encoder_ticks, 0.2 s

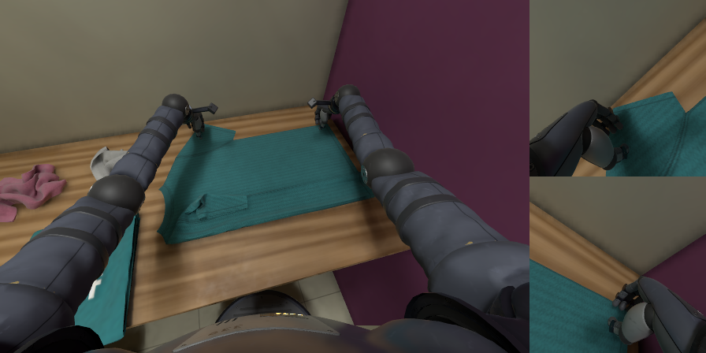R joints 60 10 -11 28 19 -51 -7, 774 -285 35, 0 0 -100, 100 3 0, 20, tips 16 33 123, 21 66 125, 4 68 125, -13 70 122, -28 72 109. L joints 57 10 -34 41 23 -56 17, 761 198 38, -1 0 -100, -100 -2 1, 27, tips 15 -27 124, 21 -68 125, 4 -69 125, -12 -70 121, -27 -72 109. Torso joints 707. Base. Head -5 54. Camera 123 -6 609, 58 -5 -81, -8 -100 0
2734,2162,1921,2362,2265,1470,1965,20,16,33,123,21,66,125,4,68,125,-13,70,122,-28,72,109,2696,2163,1664,2520,2306,1410,2247,27,15,-27,124,21,-68,125,4,-69,125,-12,-70,121,-27,-72,109,707,0,0,2048,1996,2668

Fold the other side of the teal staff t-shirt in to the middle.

2743,2157,1919,2330,2259,1493,1972,30,15,25,125,21,70,126,4,69,126,-13,70,122,-28,72,109,2709,2148,1665,2464,2316,1452,2220,30,15,-24,125,21,-68,125,4,-69,125,-13,-70,121,-27,-72,109,707,0,0,2048,1996,2668
